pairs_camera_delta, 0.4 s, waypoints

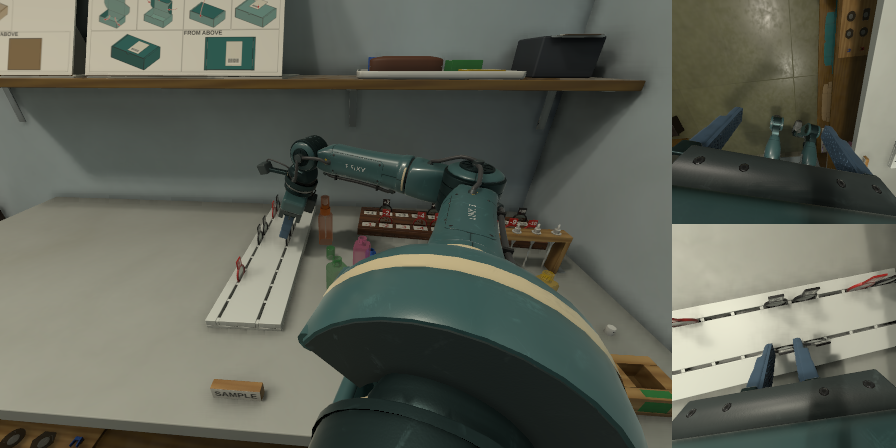R -121 11 694, -33 73 60, 6 -62 78, 26. L -518 165 32, 0 87 49, 39 -45 80, 110. Base. Head -67 29. Camera 407, 0 -87 -49

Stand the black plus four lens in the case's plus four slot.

R: position x=+0 y=+0 z=-1 rotation rx=+0.0 ry=+0.1 rz=+0.0 grip=-10 | base forward=+0 left=+0 turn_left=+0.0
